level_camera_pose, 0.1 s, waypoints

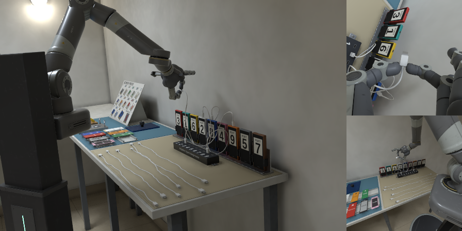R 19 240 1828, 30 63 72, 38 -77 51, 8, tips 0 -18 159, 30 94 176, 0 13 161, -30 107 171. Base. Camera 537, -1 19 98, 100 7 0
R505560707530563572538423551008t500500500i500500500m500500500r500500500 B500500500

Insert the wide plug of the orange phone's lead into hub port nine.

R525554684550560562512424564000t500516490m500476484
